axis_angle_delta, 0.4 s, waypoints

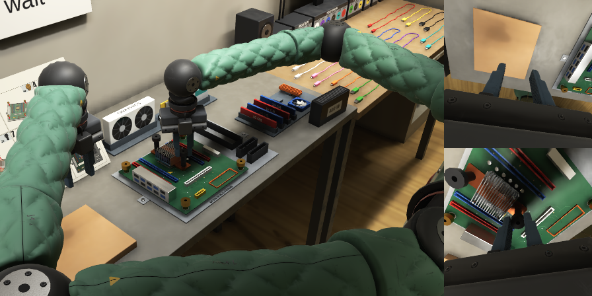R 741 27 75, 0 0 -100, -66 -75 0, 21. L 758 337 175, 0 0 -100, -6 -100 1, 42. Camera 50 830 823, 48 -67 -57, -80 -60 3

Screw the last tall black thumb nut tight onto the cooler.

right position: 0.0 0.0 0.0; rotation: -0.11 0.18 -0.98 0.4; gripper: 3.4
left position: 0.0 0.0 0.0
